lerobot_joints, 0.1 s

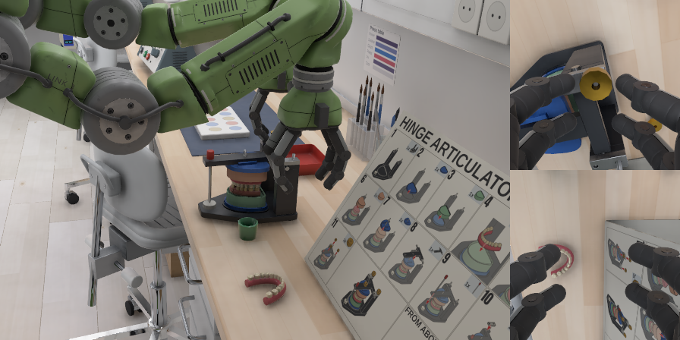R joints -6 -13 61 71 105 165 111, 474 -155 1015, 0 0 -100, 100 0 0, 53, tips 19 -34 147, 18 34 147, -18 34 146, -18 -34 146. L joints -14 -11 79 36 132 131 -51, 513 93 997, 0 0 -100, 96 -29 0, 31, tips 19 23 147, 18 -24 147, -18 -23 146, -18 23 146. Torso joints 819. Base. Camera 150 -924 1396, 27 87 -41, 96 -28 4
{"right_j1.pos": -6.2, "right_j2.pos": -13.4, "right_j3.pos": 60.9, "right_j4.pos": 70.8, "right_j5.pos": 104.8, "right_j6.pos": 165.1, "right_j7.pos": 110.9, "right_grip.pos": 42, "right_thumb_x.pos": 18.9, "right_thumb_y.pos": -34.2, "right_thumb_z.pos": 147.1, "right_index_x.pos": 18.4, "right_index_y.pos": 34.3, "right_index_z.pos": 146.9, "right_middle_x.pos": -18.4, "right_middle_y.pos": 33.6, "right_middle_z.pos": 146.3, "right_ring_x.pos": -18.4, "right_ring_y.pos": -33.7, "right_ring_z.pos": 146.3, "left_j1.pos": -13.7, "left_j2.pos": -10.6, "left_j3.pos": 78.9, "left_j4.pos": 35.5, "left_j5.pos": 132.3, "left_j6.pos": 130.9, "left_j7.pos": -50.8, "left_grip.pos": 25, "left_thumb_x.pos": 18.8, "left_thumb_y.pos": 23.4, "left_thumb_z.pos": 146.7, "left_index_x.pos": 18.4, "left_index_y.pos": -23.7, "left_index_z.pos": 146.6, "left_middle_x.pos": -18.4, "left_middle_y.pos": -23.2, "left_middle_z.pos": 146.4, "left_ring_x.pos": -18.4, "left_ring_y.pos": 22.8, "left_ring_z.pos": 146.5, "t1.pos": 818.9, "forward.pos": 0.0, "left.pos": 0.0, "turn_left.pos": 0.0}

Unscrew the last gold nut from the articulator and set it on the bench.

{"right_j1.pos": -6.2, "right_j2.pos": -13.4, "right_j3.pos": 60.9, "right_j4.pos": 70.8, "right_j5.pos": 104.8, "right_j6.pos": 165.1, "right_j7.pos": 110.9, "right_grip.pos": 42, "right_thumb_x.pos": 18.9, "right_thumb_y.pos": -34.3, "right_thumb_z.pos": 147.0, "right_index_x.pos": 18.4, "right_index_y.pos": 34.4, "right_index_z.pos": 146.9, "right_middle_x.pos": -18.4, "right_middle_y.pos": 33.0, "right_middle_z.pos": 146.0, "right_ring_x.pos": -18.4, "right_ring_y.pos": -33.0, "right_ring_z.pos": 146.0, "left_j1.pos": -13.4, "left_j2.pos": -14.1, "left_j3.pos": 84.5, "left_j4.pos": 32.1, "left_j5.pos": 133.9, "left_j6.pos": 128.3, "left_j7.pos": -79.4, "left_grip.pos": 25, "left_thumb_x.pos": 18.9, "left_thumb_y.pos": 23.3, "left_thumb_z.pos": 146.7, "left_index_x.pos": 18.4, "left_index_y.pos": -23.6, "left_index_z.pos": 146.7, "left_middle_x.pos": -18.4, "left_middle_y.pos": -22.9, "left_middle_z.pos": 146.4, "left_ring_x.pos": -18.4, "left_ring_y.pos": 23.2, "left_ring_z.pos": 146.5, "t1.pos": 818.9, "forward.pos": 0.1, "left.pos": 0.0, "turn_left.pos": 0.0}
